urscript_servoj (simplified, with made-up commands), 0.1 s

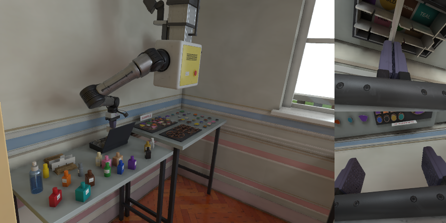R joints 120 74 -84 140 -57 105 -109, 281 -300 1442, 0 0 -100, 0 100 0, 94. L joints 42 47 -83 112 49 -77 75, 368 205 971, 0 0 -100, -12 99 0, 2. Torso joints 584. Base. Camera -643 1210 1476, 48 -84 -26, -85 -52 7
right: servoj([2.1002, 1.2841, -1.4693, 2.4390, -0.9934, 1.8339, -1.8993])
right: rq_move(0)
left: servoj([0.7311, 0.8172, -1.4402, 1.9570, 0.8556, -1.3395, 1.3019])
left: rq_move(251)
set_torso([0.584])
set_base([0.000, 0.000, 0.0000])

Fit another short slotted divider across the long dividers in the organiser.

right: servoj([2.1004, 1.2840, -1.4689, 2.4396, -0.9926, 1.8325, -1.8984])
left: servoj([0.7326, 0.7170, -1.4781, 1.8822, 0.8249, -1.3347, 1.2083])
left: rq_move(255)
set_base([0.000, 0.000, -0.0001])
